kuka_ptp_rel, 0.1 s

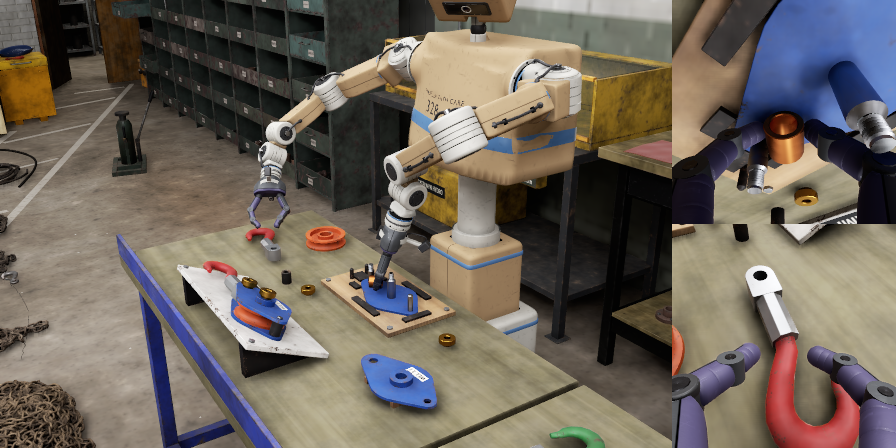R joints 44 61 -72 69 -29 34 129, 453 -351 57, 42 69 -59, 86 -51 0, 36, tips 0 -26 146, 0 26 147. L joints 86 13 -121 105 -47 -24 43, 355 83 38, 21 -20 -96, 68 73 0, 27, tips 0 22 146, 0 -21 147. Torso joints 616. Base. Camera 1146 1408 807, -42 -82 -37, -88 47 -4

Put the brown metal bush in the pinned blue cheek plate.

R: GRIP(36.0)
L: GRIP(9.5)
L: SET_thumb({thumb_x 0.0, thumb_y -6.7, thumb_z -2.1})
L: SET_index({index_x 0.0, index_y 8.4, index_z -4.0})
